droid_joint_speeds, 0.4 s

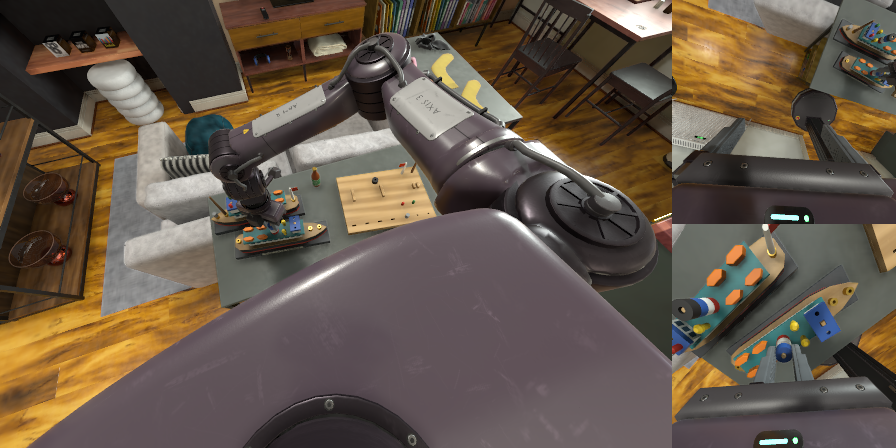R joints 86 13 -109 88 -69 -3 36, 448 -15 138, 0 0 -100, -78 -63 0, 22. L joints 12 140 3 118 -78 51 120, 348 385 499, 0 0 -100, 0 -100 0, 110. Torso joints 869. Base. Head -31 65. Camera 108 -29 740, 36 -23 -90, -52 -85 0

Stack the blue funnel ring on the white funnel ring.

[-0.03, -0.02, -0.02, -0.04, 0.02, -0.01, -0.02, 0.84, 0.00, 0.00, 0.00, 0.00, 0.00, 0.00, 0.00, 0.00, 0.000, 0.000, 0.000, 0.000, 0.00, 0.00]
